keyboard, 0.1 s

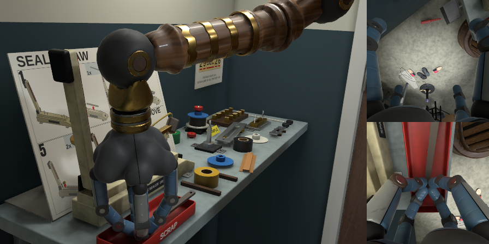R -59 341 574, 6 99 11, 24 9 -97, 8, tips 0 -15 177, 14 0 177, 0 12 176, -12 -1 175. L -305 80 394, 0 100 0, 30 0 95, 195, tips 0 110 179, 110 0 179, 0 -110 179, -110 0 179. Base. Camera 365, 1 26 96, 100 -5 0

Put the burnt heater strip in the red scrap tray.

R> a3 s6 z2 thumb 0 -1 0 index 2 0 0 middle 0 1 0 ring -2 0 1
